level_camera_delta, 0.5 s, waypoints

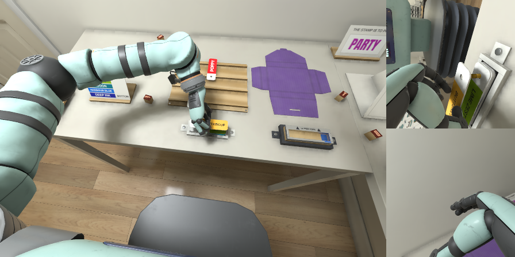R 196 106 281, -62 42 67, 72 -3 69, 81, tips 13 -10 103, 18 89 104, 3 90 105. L 37 413 217, 55 83 -10, 14 3 99, 16, tips 14 -19 91, 14 -58 92, 5 -37 59. Base. Camera 458, -3 90 44, 100 3 0

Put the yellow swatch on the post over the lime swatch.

L499523500500501501496t500498499i500504499m500500500 B500500500
